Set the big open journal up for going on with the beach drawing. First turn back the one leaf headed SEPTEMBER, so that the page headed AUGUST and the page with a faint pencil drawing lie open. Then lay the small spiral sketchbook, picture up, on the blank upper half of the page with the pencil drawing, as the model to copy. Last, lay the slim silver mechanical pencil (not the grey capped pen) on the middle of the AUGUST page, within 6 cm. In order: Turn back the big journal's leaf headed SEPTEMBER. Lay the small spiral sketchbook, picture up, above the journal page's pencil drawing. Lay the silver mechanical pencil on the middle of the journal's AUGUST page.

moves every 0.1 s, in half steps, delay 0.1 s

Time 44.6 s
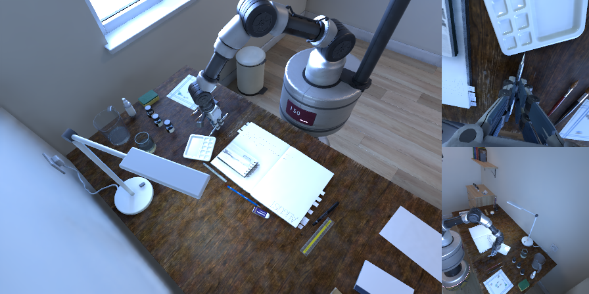C557 R474726431516597518425500566008e517603436

R509500511
R512500514
R508500510
hold
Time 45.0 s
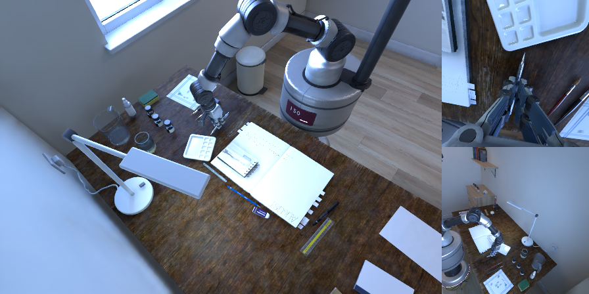C557 R476726433516597518425500566008e517602437

hold
R507472501492500508500
R517444495483500516500
R538426467479500517500
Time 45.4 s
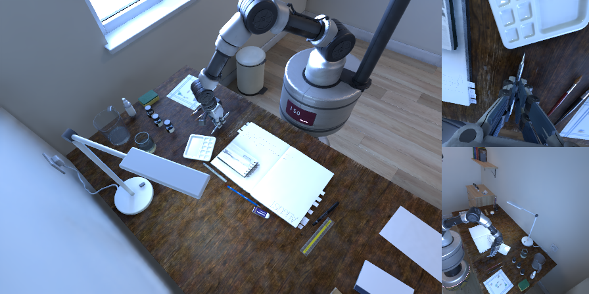C557 R477725433515598516425500566008e519599438

R557434433480502515500
R568446409484502513500
R575456406487502510500
R581468403492500506500
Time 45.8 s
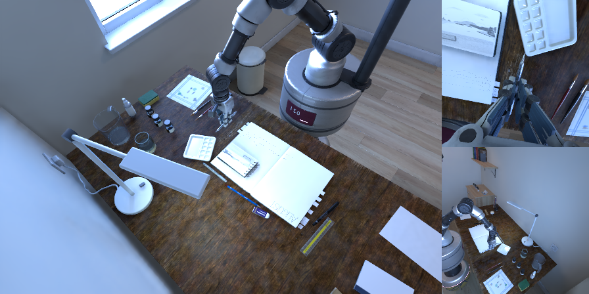C557 R487711421502600503425499566008e533582437

R585480404494500502500
R591492406
R593498407
R595502406
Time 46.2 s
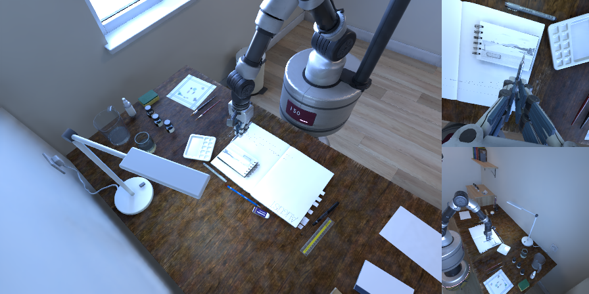C557 R504706402498600499425499567008e546576429

R593502407
R593504407
R593508407
R593518407501500497500
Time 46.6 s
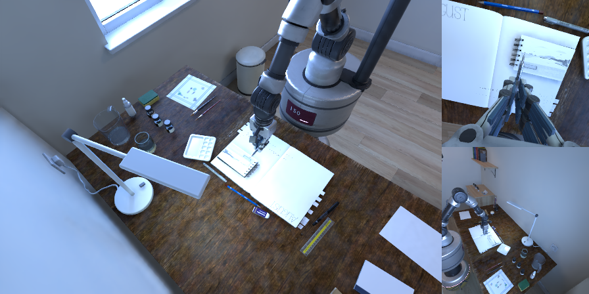C557 R523706383498600499426499567008e556575419

R590528410502500495500
R586540416504500494500
R580544421506500493500
R565540438504502494500
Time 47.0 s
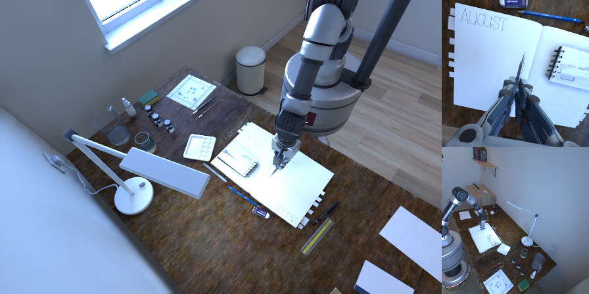C557 R541711365500600501425499567008e563580406

R548530454502502495500
R526516474
hold
hold
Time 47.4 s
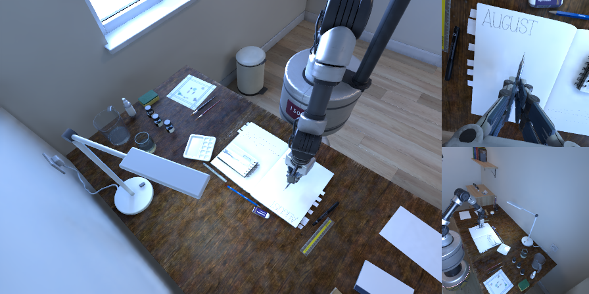C557 R551717355503600503426500567008e567587398

hold
R500520500
R500540500
R500546500
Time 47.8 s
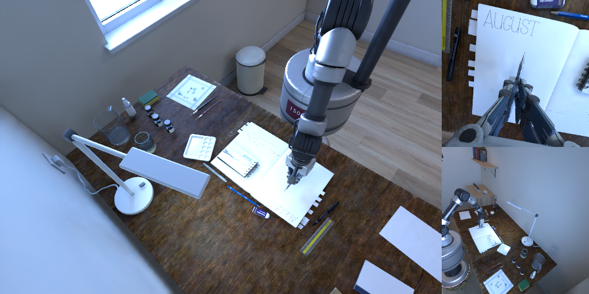C557 R551719354503600503426500567008e566588397

R500536500
R500524500
R500516500
R500508500
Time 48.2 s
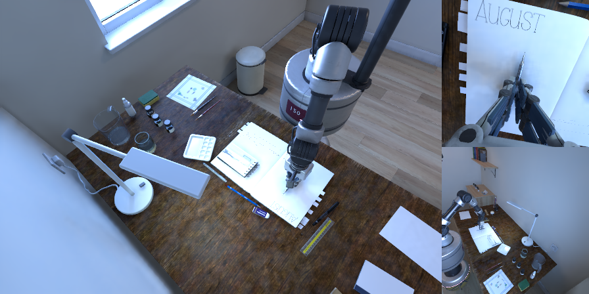C557 R551727354503600503426500567008e565593393

R500502500500500500510
hold
hold
hold
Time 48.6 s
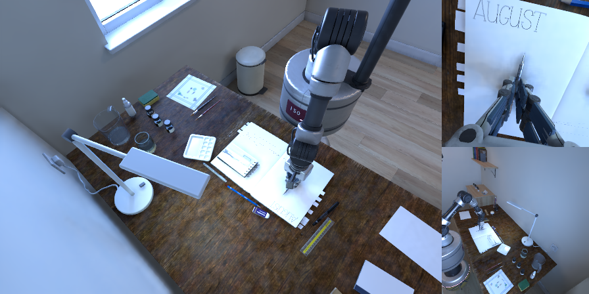C557 R551728354503600503426500567013e565594393

R500500500500500500514
hold
hold
hold
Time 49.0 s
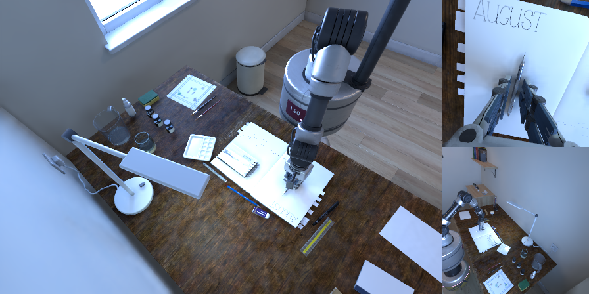C557 R551728354503600503426500567028e565594393

hold
hold
R501470502
R502440504498500501522
R505416517493500503500
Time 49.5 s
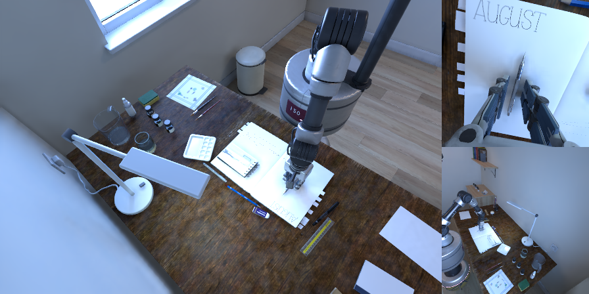C557 R551726355503600503426500567032e565592393

R512416534489500505540
R514426540484500504500
R514440538484500504540
R512448534486500504537
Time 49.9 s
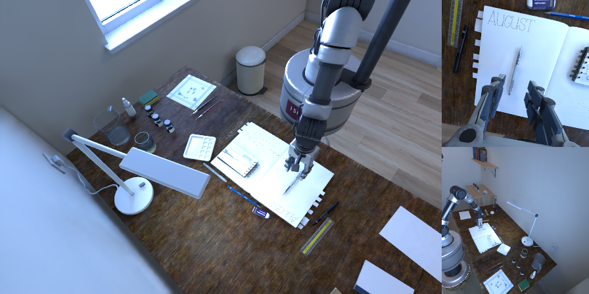C557 R553709360500600495426503567052e570578407

R512448534485500506540
R513448536483500507536
R513450536483500507540
R511454530485500506533
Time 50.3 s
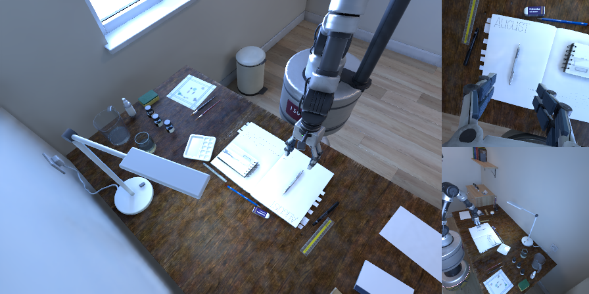C557 R556698367496599484426508566088e576568421

R509460527487500505500
R507476517491500504500
R502490506
hold
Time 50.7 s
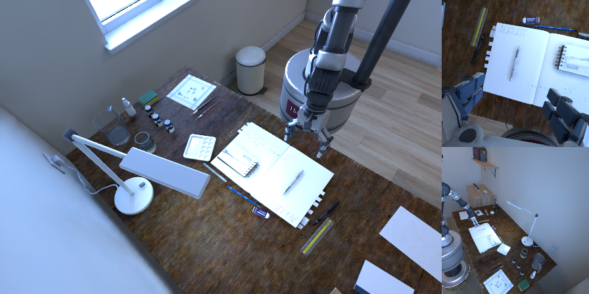C557 R558690373492596474425511566120e581562434

hold
hold
hold
hold
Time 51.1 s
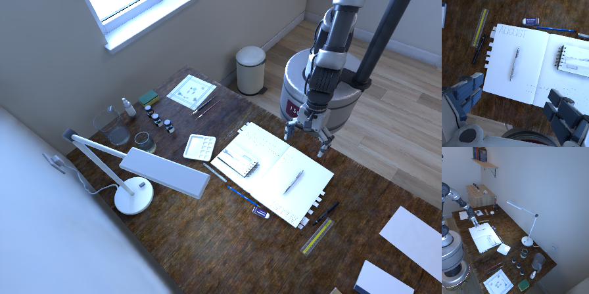C557 R558690373492596474425511566120e581562435

hold
hold
hold
hold
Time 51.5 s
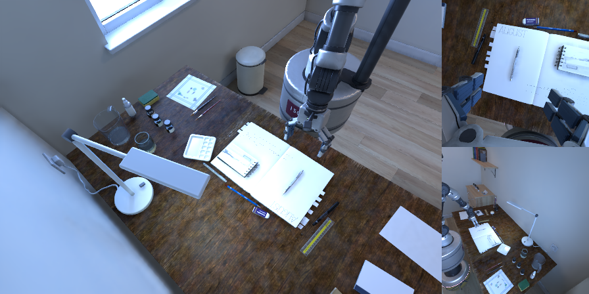C557 R558690372492596474425511566120e581562434

hold
hold
hold
hold
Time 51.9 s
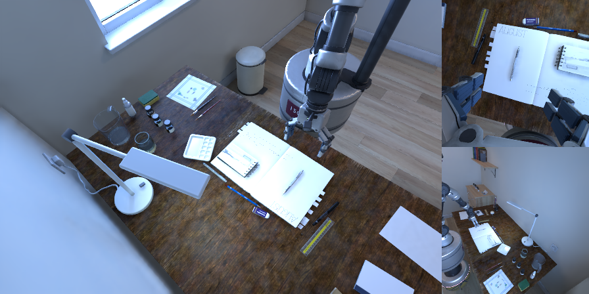C557 R558690372492596474425511566120e581562434

done
